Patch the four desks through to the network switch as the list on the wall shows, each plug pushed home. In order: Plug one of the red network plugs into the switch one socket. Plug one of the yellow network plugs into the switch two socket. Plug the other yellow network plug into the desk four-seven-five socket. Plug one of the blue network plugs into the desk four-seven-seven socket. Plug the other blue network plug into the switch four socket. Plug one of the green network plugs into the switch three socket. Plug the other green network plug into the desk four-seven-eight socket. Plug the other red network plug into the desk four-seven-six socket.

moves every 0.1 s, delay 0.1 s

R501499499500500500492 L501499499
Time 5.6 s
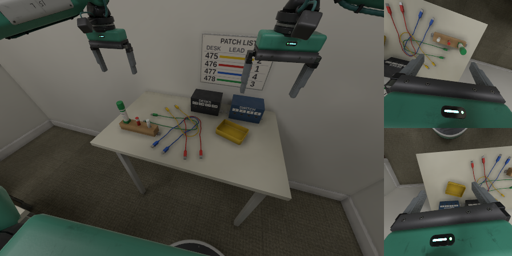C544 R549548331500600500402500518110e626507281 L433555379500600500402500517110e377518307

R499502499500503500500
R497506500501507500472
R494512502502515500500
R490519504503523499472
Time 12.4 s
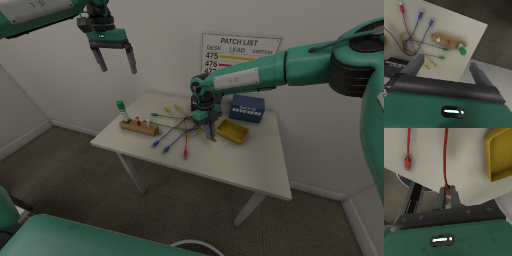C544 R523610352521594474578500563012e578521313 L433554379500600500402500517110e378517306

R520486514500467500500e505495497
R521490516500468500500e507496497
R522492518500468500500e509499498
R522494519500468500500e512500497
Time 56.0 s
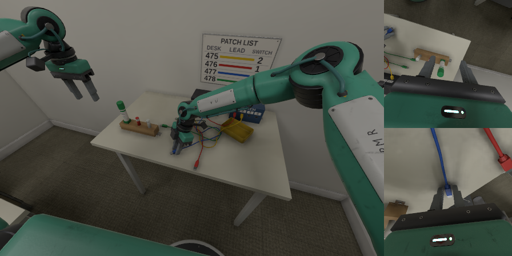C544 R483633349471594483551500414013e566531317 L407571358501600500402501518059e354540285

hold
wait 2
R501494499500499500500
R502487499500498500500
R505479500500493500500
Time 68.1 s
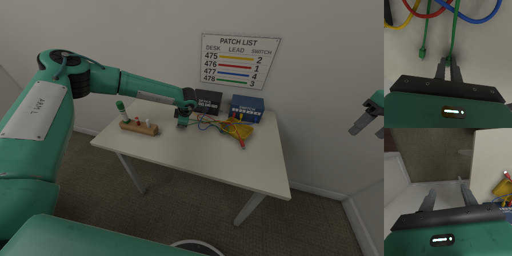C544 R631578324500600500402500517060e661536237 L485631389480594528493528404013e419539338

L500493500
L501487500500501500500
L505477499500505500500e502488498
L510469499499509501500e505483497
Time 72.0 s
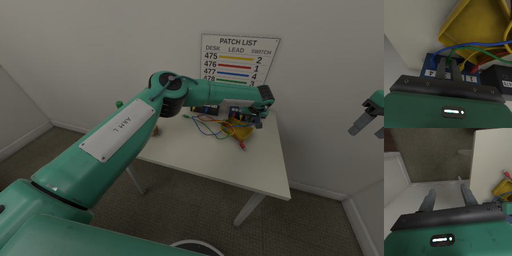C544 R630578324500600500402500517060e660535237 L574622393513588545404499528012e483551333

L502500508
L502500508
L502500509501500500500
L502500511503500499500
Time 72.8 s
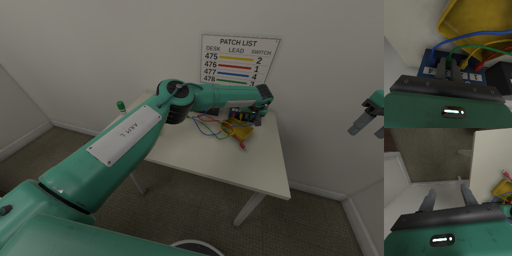C544 R631578325500600500402500517060e661536238 L576623400513588546404499529012e488555332

hold
L501500509503501498500
L500499505502501499500
L499499501501500499500
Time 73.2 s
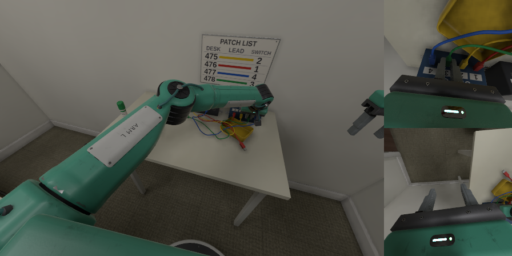C544 R631578325500600500402500517060e661536238 L576623400513588546404499529012e488555333

L498499498
L498499497
L499498497500500500500
hold
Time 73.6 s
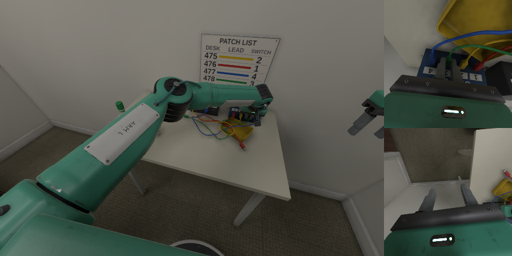C544 R630578324500600500402500517060e660535237 L575623399514587547404500529012e486554332

hold
L499499499
L499499501
L500499504501500499500
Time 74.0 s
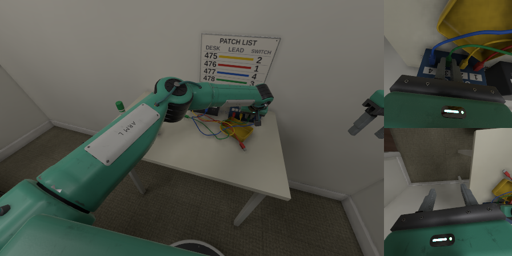C544 R630578324500600500402500517060e660535237 L575623399513588546404500529012e486554332

L501500507
L502500510
L502500512
L502501512
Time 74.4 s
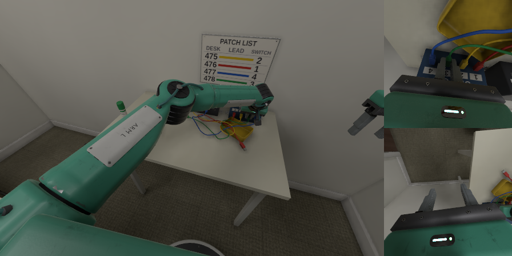C544 R631578325500600500402500517060e661536238 L576623400513588545404499529012e489556332

L502501512504500498500
hold
hold
L501500508503501498500
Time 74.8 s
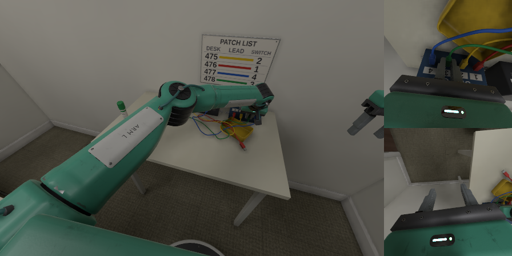C544 R631578325500600500402500517060e661536239 L576623400513588545404499528012e490556332

L500500504501501499500
L499499500500500499500
L498499497500500499500
L498499497
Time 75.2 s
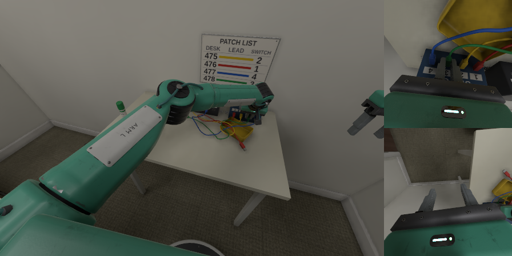C544 R631578325500600500402500517060e660535238 L576623399513589544404500529012e488555332

hold
L498499497499500500500
hold
hold
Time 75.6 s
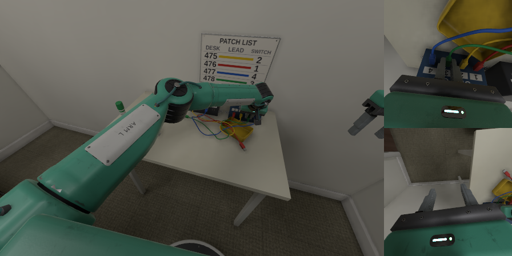C544 R630578324500600500402500517060e660535237 L575623399513589544404500529012e487555332

L498499497499500500514
hold
hold
L498498498500500500500
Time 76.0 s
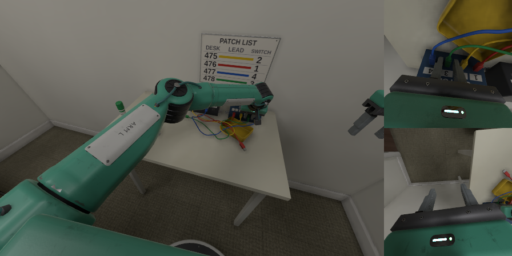C544 R630578324500600500402500517060e660535237 L575623398513589544404500529026e486555332

L499498499500500500482
R499499499 L498495498
L497490495500500500507
L493479493500498500500
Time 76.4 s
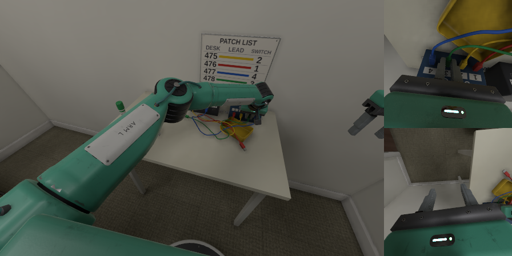C544 R630578324500600500402500517060e660535237 L575622398513589544404500529013e486554332

L488469492500495499513
L481468496499491499500
L475470500497486499500
L466472505496481498500
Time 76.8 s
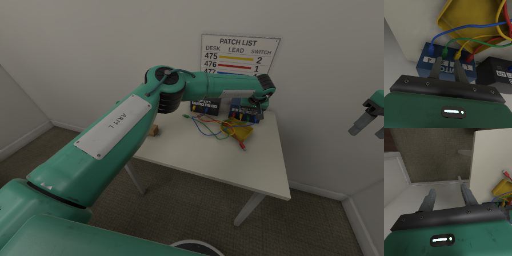C544 R630578324500600500402500517060e660536237 L571612396511589544402501522029e481546334

L459477507496479497500e478481505
L454484508496479497500
L452490509497478497503
L449495510497477496500
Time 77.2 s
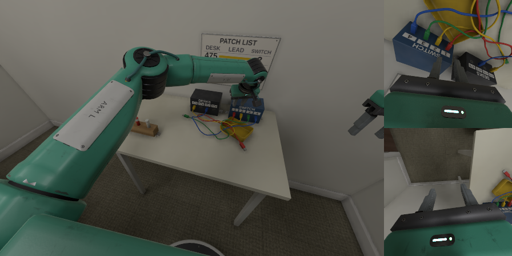C544 R630578324500600500402500517060e660535237 L554602399502591541401506491029e470537336

L449498510497478496500
L449499510498479496500
L448499510498478496500
L448500509498478496500
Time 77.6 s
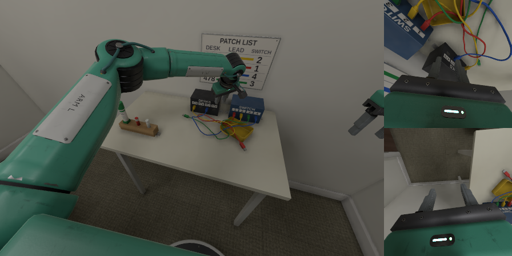C544 R631578324500600500402500517060e660536237 L532601403494593537410511458032e454534339

L450501509499479496500
L454505509499479496500
L459511508499480496500
L465518506500481496500e483508502
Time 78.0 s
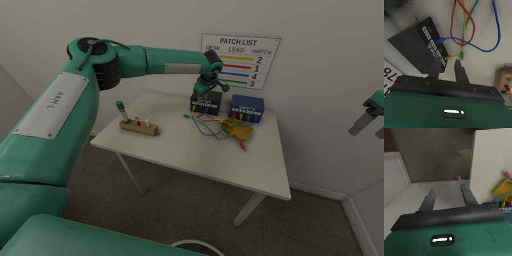C544 R631578324500600500402500517060e661536237 L510602407489594532429515431032e439533339

L471522505500483496500e488508502
L476525504500484497500e492511502
L481527503501485497500e494516503
L485525502501488498500e497516503
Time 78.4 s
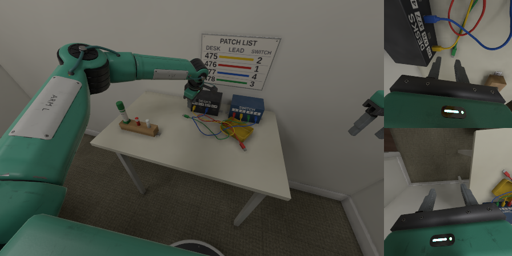C544 R631578324500600500402500517060e661536237 L497612410486595528452519414032e432537340

L488519502501491498500
L491512501501493499500
L494507500500496499500
L497502500
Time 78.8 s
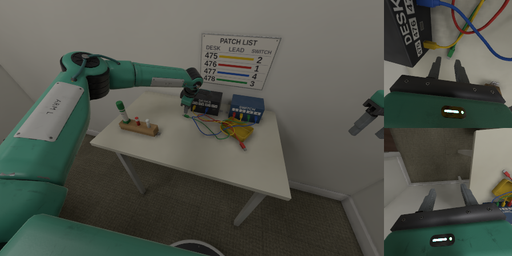C544 R631578324500600500402500517060e661536236 L492621411484595527466521408032e430541341

hold
L499499499
hold
L499500499500500500497
L499504500
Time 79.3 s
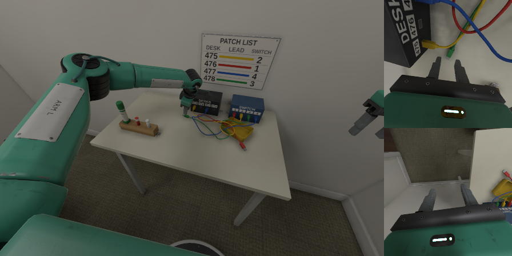C544 R631578324500600500402500517060e661536237 L492622411485595527467521408032e430542341

L499508500501501500497
L499514500
L499518501500502501500
L499518501
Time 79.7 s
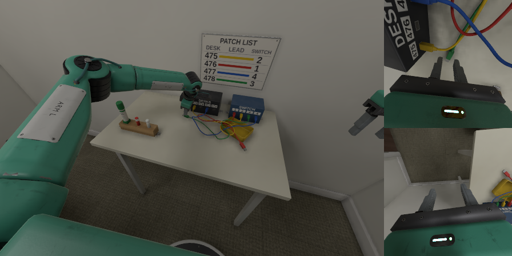C544 R631578324500600500402500517060e661536237 L492626411485595528467521408026e430544341

L499513500
L499508499
L499504499
L499502499
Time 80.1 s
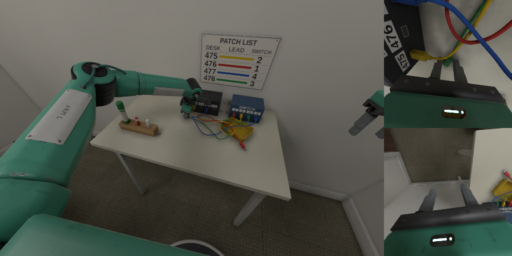C544 R631578324500600500402500517060e661536237 L491632411484595527465521409027e431548342

L499502499500500500474
hold
hold
hold
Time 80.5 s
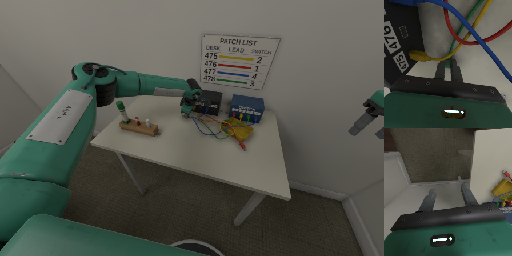C544 R631578324500600500402500517060e661536237 L491633412484595527465521409013e431548342

hold
hold
L499495499
L500489498500502499500
L501479495500507500500
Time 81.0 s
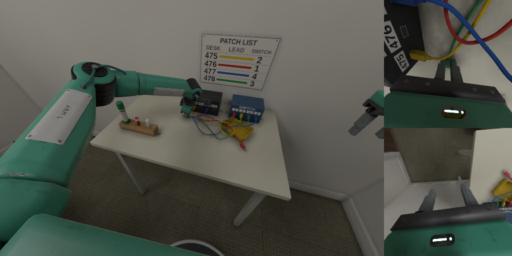C544 R631578324500600500402500517060e661536237 L491631411484595528465521409012e431548342

L502472491499511501500
L505471487498516501500
L509473484497522502500
L514476483497527503500
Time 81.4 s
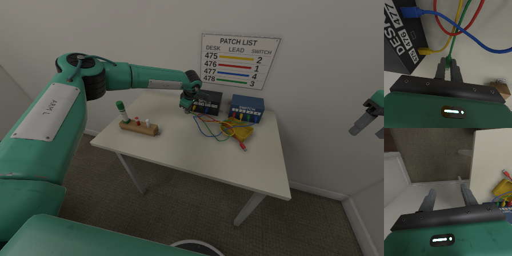C544 R631578324500600500402500517060e661536237 L494620407489595528446518418012e427542340

L520478483497529503500e503488498
L526481485497531503500
L531483489498531504500
L532487493498531504500
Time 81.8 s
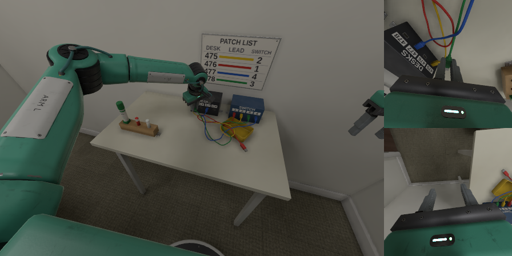C544 R631578324500600500402500517060e661536237 L504612401497596527414512450012e427536339

L534490495499531504500
L532495500500530504500
L529500504500530504500
L524506508500527503500
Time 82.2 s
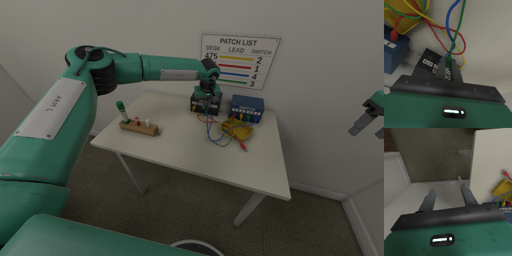C544 R631578324500600500402500517060e661536237 L519608400503597526400504494012e436538340

L520511510501522503500
L514514509501517502500
L508516507501511501500
L503517505501506500500
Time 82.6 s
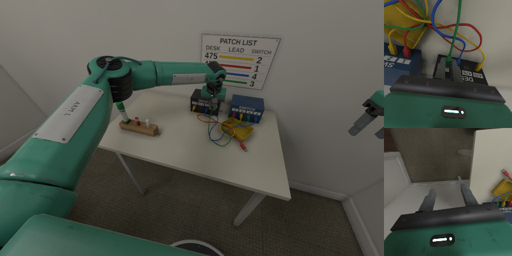C544 R631578324500600500402500517060e660536237 L527614405507597524403500525012e445544342

L500516502
L499513500
L499510499
L499507499
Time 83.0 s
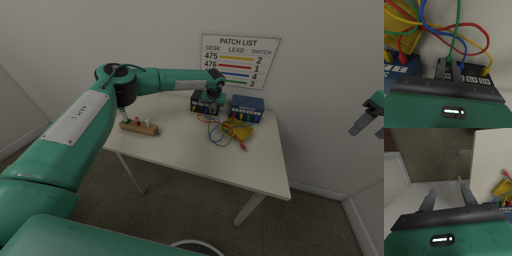C544 R631578324500600500402500517060e661536237 L528621406507597525404500528012e447548342

L499503499
hold
L499499499
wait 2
L500500502499501501500
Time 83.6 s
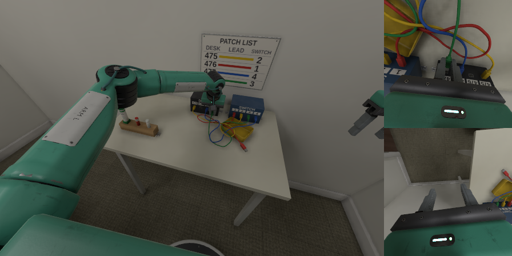C544 R631578324500600500402500517060e661536237 L528623406507597525404500528012e447550342

L501502504498501501500
L502502506498501501500
L501500508
L501499509
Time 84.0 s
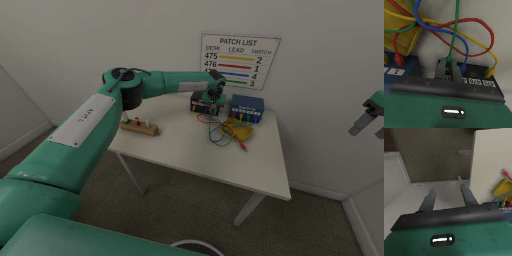C544 R631578324500600500402500517060e660536237 L529623408506597522404499530012e450551342

L502500509501500500500
L503500510503500499500
L503500512
L503500512503500498500
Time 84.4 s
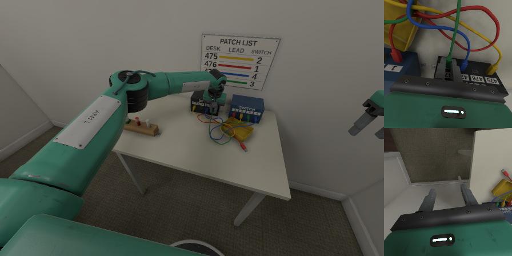C544 R631578324500600500402500517060e661536237 L530624412506597523404499529012e455553343

L503501512504500498500
hold
L502501511
hold
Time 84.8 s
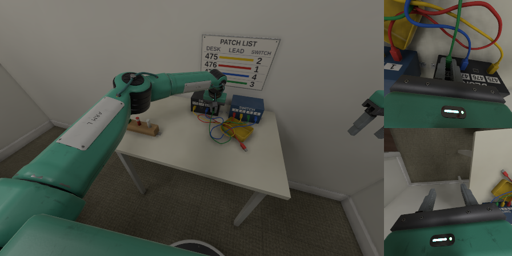C544 R631578325500600500402500517060e661536238 L530624414506597523404499529012e457555343

hold
L501500508503500498500
L501500505
L500499501502500499500
L499499499501500499500
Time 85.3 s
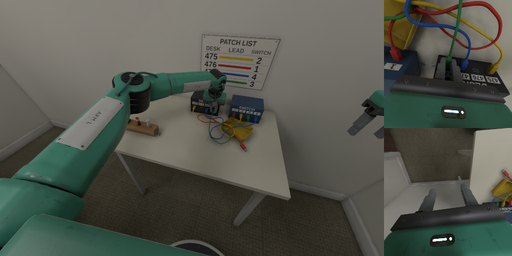C544 R631578325500600500402500517060e661536238 L530624413506597523404499529012e456554343

L499499498500501499500
hold
hold
hold
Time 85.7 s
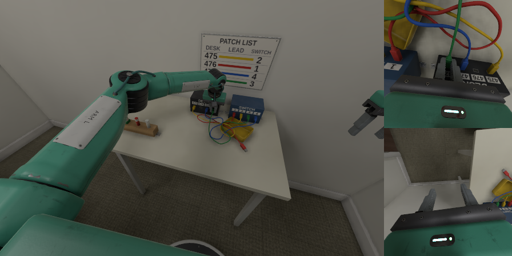C544 R631578324500600500402500517060e661536237 L530623412506597522404499529012e454553342

L500499498500500500514
hold
hold
hold
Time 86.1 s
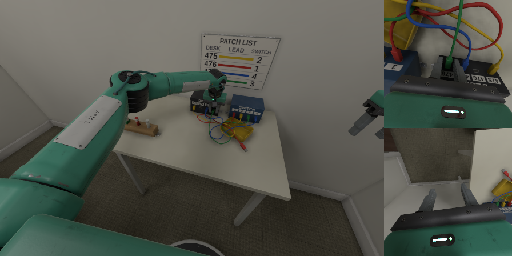C544 R631578324500600500402500517060e661536237 L530624412506597522404499529026e455553342

L498498499500500500482
L498495498
L498490496
L498480492501497500508
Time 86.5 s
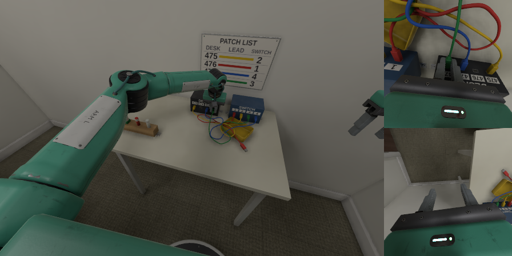C544 R631578324500600500402500517060e661536236 L530623412506597522404499529013e454553342

L498470488501492500514e497480498
L499468486500486500500e503479497
L501475488498479500500e510484496
L504477489498473500500
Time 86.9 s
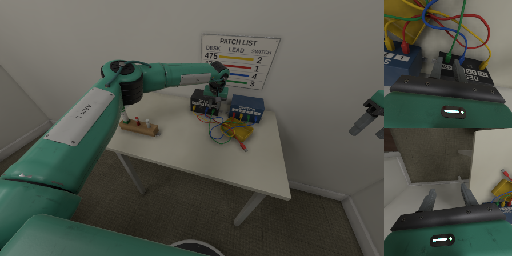C544 R631578324500600500402500517060e661536237 L530613408503597523402499517027e453545342

L506477488498469500503
L506476487498468499500
L505476487498468499500
L505478486498467499500
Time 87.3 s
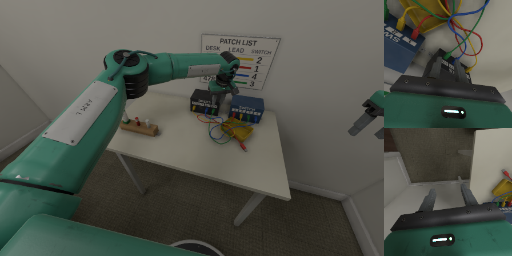C544 R631578324500600500402500517060e660536237 L532604403494598520404500473030e459539339

L507481484498467499500
L508485483499468499500
L509488481499468499503
L509493479499468499500
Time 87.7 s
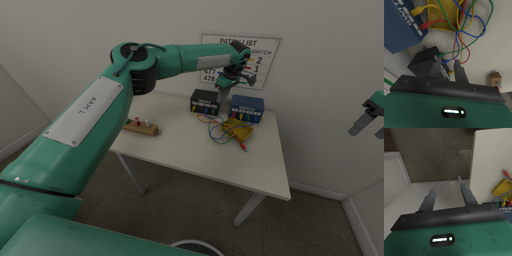C544 R631578324500600500402500517060e660536237 L536595397487598512429500429030e466535337

L510496477499467498500
L511498476499468498500
L511499476500468498500
L511500476500467498500e509496496
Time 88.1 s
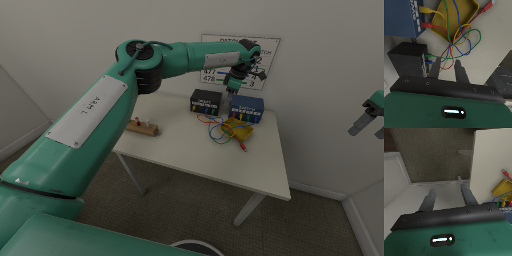C544 R630578324500600500402500517060e660536237 L541593387485599504471500404033e470534335

L511499476500467498500
L512499476500467498500
L513499476500467498500
L512500477500467498500
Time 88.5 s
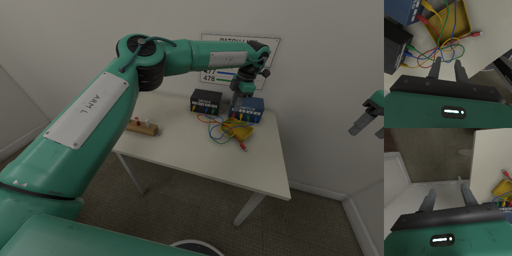C544 R630578324500600500402500517060e660536237 L547593377488599498521500402033e471531334

L511502478501468498500
L510505480501468498500
L509509482501468498500
L507514485501467499500
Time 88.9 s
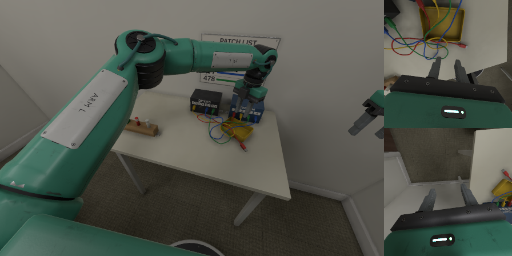C544 R630578324500600500402500517060e660536237 L552595368493600494566500425033e471529333

L506517487501467499500
L506520488502468499500e504501499
L504522490502468499500e505501499
L504523490502467499500e506502499
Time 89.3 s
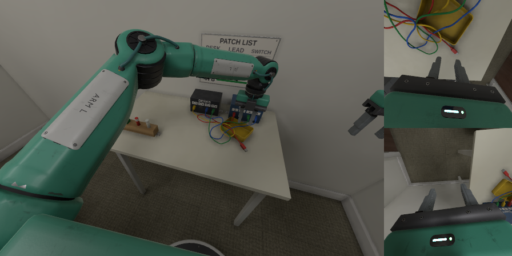C544 R630578324500600500402500517060e660536237 L556603362497600494594500466033e472528333

L504523490502467500500
L504522490502468500500
L504521490502470500500
L503518492501475500500
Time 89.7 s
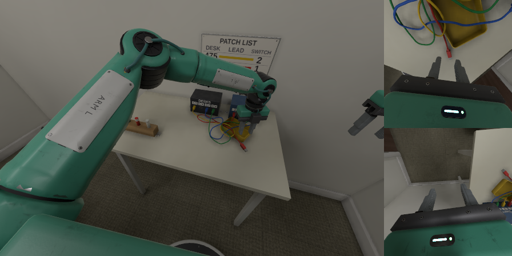C544 R630578324500600500402500517060e660536237 L558614358500600497599500515033e474528332

L502513494501480500500
L501509496501486500500
L500504497500492500500
L499502498500496500500
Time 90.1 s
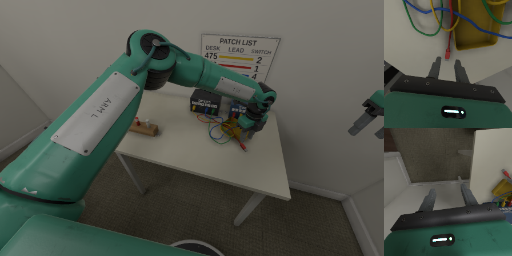C544 R630578324500600500402500517060e660536237 L560620356501600499589500545033e477529331

hold
hold
hold
L499503499500500500497
L498509499501500500494
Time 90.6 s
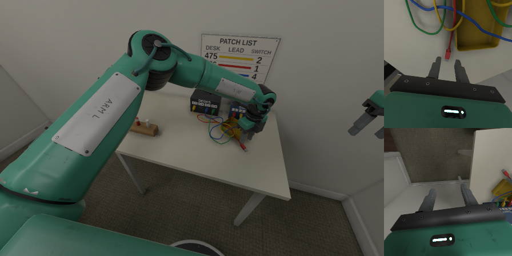C544 R630578324500600500402500517060e660536237 L560621355501600499588500548033e477529331

L498515500e502513503
L498518500501500500500e500520506
L498517500501500500500e501518505
L498513500e502513503
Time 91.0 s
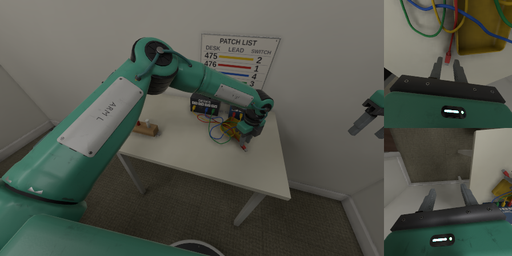C544 R630578324500600500402500517060e660536237 L559627356500600500588500548027e477533333

L499509499
L499505499
hold
hold
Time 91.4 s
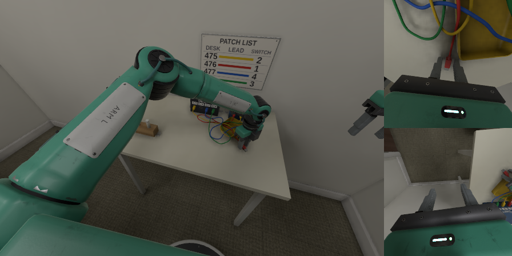C544 R630578324500600500402500517060e660536237 L559632356500600500588500548027e478537333

L499499499501500500473
hold
L499499499500500500500
hold
